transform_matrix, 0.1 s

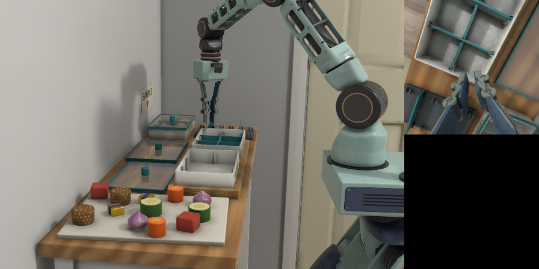R 421 -376 101, 0 1 -100, 81 58 0, 13. Base. Camera 333 1313 459, 6 -97 -24, -100 -7 1
matrix: -0.581 0.814 -0.003 0.421 0.814 0.581 0.012 -0.376 0.012 0.005 -1.000 0.101; gripper: 0.013
base: 0.000 0.000 0.000

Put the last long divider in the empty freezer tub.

matrix: -0.443 0.896 -0.002 0.424 0.896 0.443 0.002 -0.398 0.003 -0.001 -1.000 0.101
